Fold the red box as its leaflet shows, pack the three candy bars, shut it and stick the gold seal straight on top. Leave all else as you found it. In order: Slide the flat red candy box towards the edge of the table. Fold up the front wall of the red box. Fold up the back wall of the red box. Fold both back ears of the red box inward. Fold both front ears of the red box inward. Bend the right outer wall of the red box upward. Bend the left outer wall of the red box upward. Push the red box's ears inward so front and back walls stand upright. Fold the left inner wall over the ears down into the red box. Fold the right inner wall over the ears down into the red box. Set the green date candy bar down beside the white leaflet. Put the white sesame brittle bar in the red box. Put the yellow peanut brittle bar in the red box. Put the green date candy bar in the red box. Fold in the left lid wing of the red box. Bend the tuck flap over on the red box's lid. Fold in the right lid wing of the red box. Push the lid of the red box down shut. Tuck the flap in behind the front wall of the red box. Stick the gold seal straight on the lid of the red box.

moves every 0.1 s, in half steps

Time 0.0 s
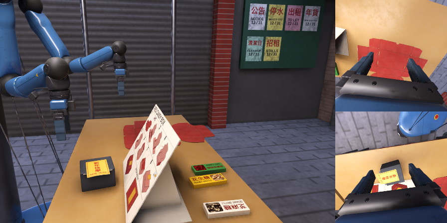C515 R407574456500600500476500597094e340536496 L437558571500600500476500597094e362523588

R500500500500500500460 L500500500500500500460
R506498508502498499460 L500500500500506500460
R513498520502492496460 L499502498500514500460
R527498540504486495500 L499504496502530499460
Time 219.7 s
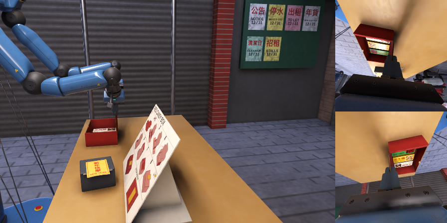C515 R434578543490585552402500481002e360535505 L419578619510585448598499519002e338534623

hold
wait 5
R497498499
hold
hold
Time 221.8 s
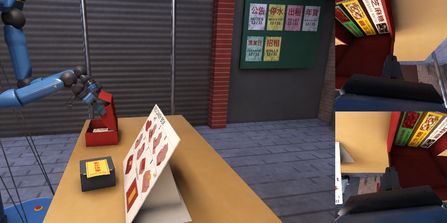C515 R418580547561575526455505589002e310552501 L406579608567574498509495599002e289552606

R470516513518548476500 L477520480493452471500
R472518509518538473500 L478522481494462470500
R475522505516528470500 L478524486496472469500
R477522501513518469500 L477526491498482468500
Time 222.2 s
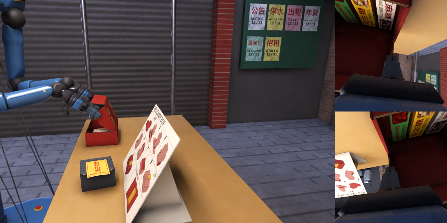C515 R412584550581556513484499599002e300551494 L402584604581556517478501598002e276551608

R479524497510508469500 L478526496500490468500
R479524495508504468500 L479528497503496469500
R482524495505502472500 L482528498504498471500
R485524496505502475500 L484526498504498473500
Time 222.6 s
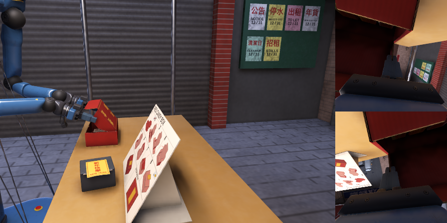C515 R407589549593535514487496599002e295550489 L397589603591535521476504597002e269550611

R488522496506502477500 L487524499505500475500
R491520497504500478500 L488522501504500478500
R494516499503500483500 L493518500503500483500
R496510501502500489500 L496512501502500489500
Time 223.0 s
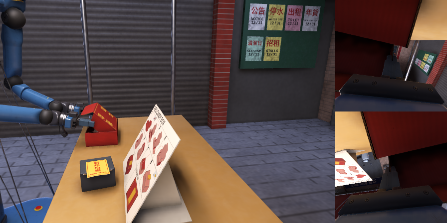C515 R405594549597518514486495599002e296550489 L395594602596518522477505597002e269550612

R498504501503500493500 L497506499
L500502500499498498500
hold
hold
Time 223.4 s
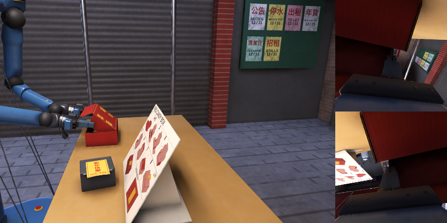C515 R405595549598515514486495599002e297550489 L395595602596516522477505597002e270550612

hold
hold
R500498500500500500500
R501498502
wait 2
R501498502500500500524
hold
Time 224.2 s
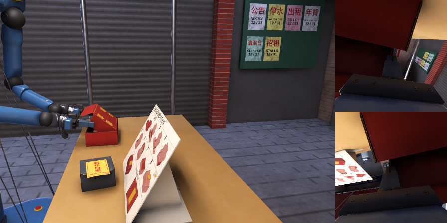C515 R405595549598516514486495599002e297550489 L395594602596516522477505597002e270550612

L500502500
hold
hold
hold
hold
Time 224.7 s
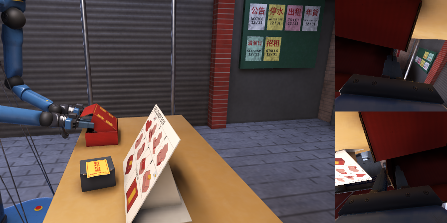C515 R405594549598516515486495599026e297550489 L395595602596515522477505597002e270550612

R493500497
R488498496
R478496493499500503500
R471496488499500506500
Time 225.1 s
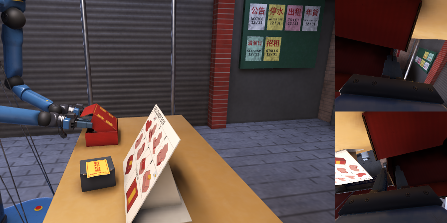C515 R402594548598517514486495599026e295550487 L395595602596515523477505597002e270550612

R473496477498500511500
R478496464495500521500
R489494462495500525500
R500494468497498524500
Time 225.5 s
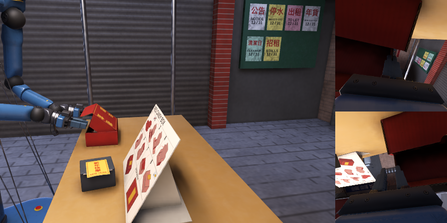C515 R397593541594530514487496599026e288548481 L395595602596515523476505597002e270550612

R507494474496496522500
R508494476496496522474
R513492479496494522500
R516488484497492524500
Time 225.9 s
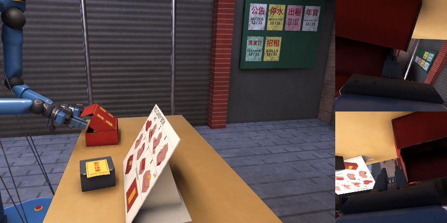C515 R399591536587546516484496599016e283547484 L395595602596515523476505597002e270550612

R518486488497490524500
R519484489497486524500
R527478494497482531500
R537468502498472540500
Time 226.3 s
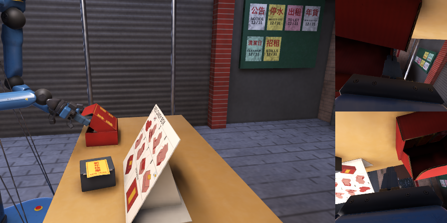C515 R404587533574563523476494597000e286549492 L395595602596515523476505597002e270550612

R543458514497464545500
R539456536495460547500
R530462559494462545500
R515474584492466539500
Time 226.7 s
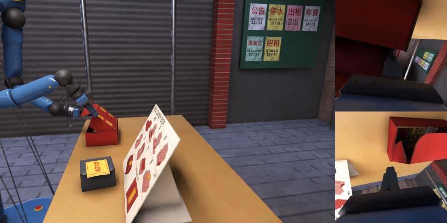C515 R412578540541584537453484587000e314552502 L395595602596515523476505597002e270550612

R502484603492470532500
R490494610492476524500
R483502608493482519500
R478512592497486514500
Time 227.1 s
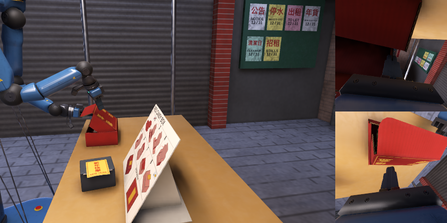C515 R411577564516591537441479578000e332548511 L395595602596515523476505597002e270550612

R478520575498490508500
R483526550498494504500
R490528528499498503500
R495522511
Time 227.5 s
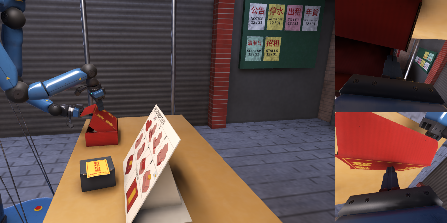C515 R407582576510593536438477575000e335546516 L395595602596515522477505597002e270550612

R498514501 L500500500498500501524
R499510498
hold
hold
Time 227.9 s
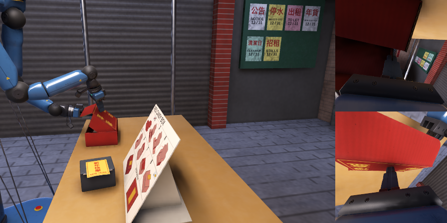C515 R408584576510592537438477575000e334547515 L394595602596515522477505597002e270550612

hold
hold
hold
L493500500
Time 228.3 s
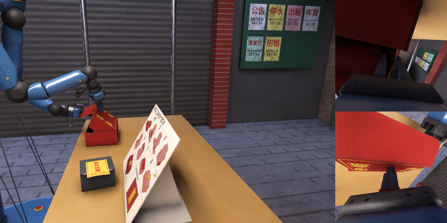C515 R407584576510592537438477575000e334547515 L395595602596516522477506597026e270550612

L482498498
L469496497501500502500
L457494497501500504500
L445496504498500511500
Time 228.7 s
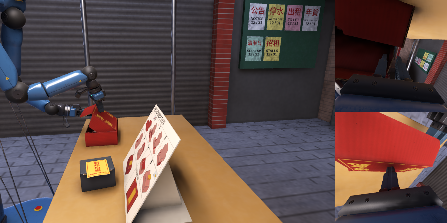C515 R407584576510592537438477575000e334547515 L388594602596518523476505597026e265549615

L439496510496502519474
L441488513496502527500
L446480510495502532500
L458470499496504537500
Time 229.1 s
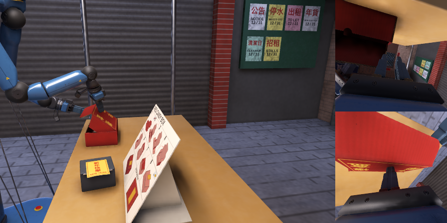C515 R407584576510592537438477575000e334547515 L375591604591537521477504597026e252543620

L473462485497506538500
L483458468497506538500
L494458448495506535500
L510460433496504529500
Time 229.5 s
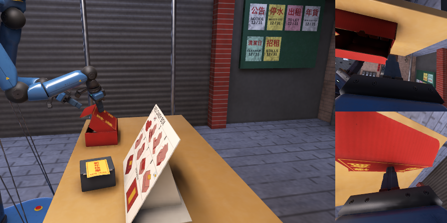C515 R407584576510592537438477575000e334547515 L371582597578561515480501598000e252543622

L528470423497502521500
L540480420497500514500
L541492429498500508500
L537500444499500506500
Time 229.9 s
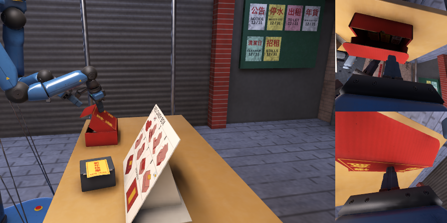C515 R407584576510593537438477575000e334547515 L378578581570570514481500598000e271550617

L529504461
L519504478
hold
L502500499
